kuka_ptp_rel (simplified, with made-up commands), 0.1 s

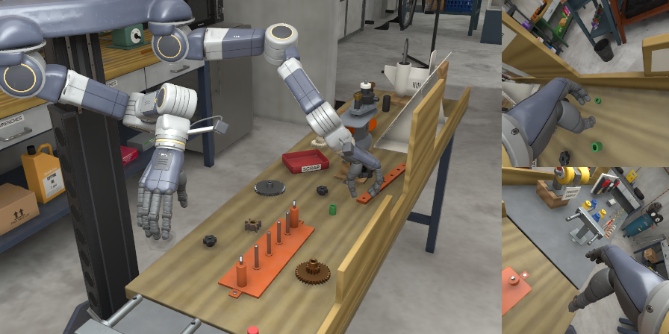R joints -66 63 66 89 -85 -83 42, 519 -117 196, 0 2 -100, 55 -84 -1, 96, tips 15 -12 123, 21 106 124, 4 106 125, -13 107 122, -28 104 102. L joints 43 86 -115 63 57 -63 95, 614 409 86, 0 0 -100, -53 -85 0, 33, tips 15 -23 125, 24 -70 126, 7 -71 125, -10 -40 66, -22 -39 60. Torso joints 594. Base. Camera 1270 -583 735, -66 60 -44, 68 73 -2

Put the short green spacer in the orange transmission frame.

L: PTP_REL {A1 -2.52, A2 -1.79, A3 0.33, A4 -5.56, A5 0.26, A6 -0.23, A7 0.21}
L: GRIP(32.6)
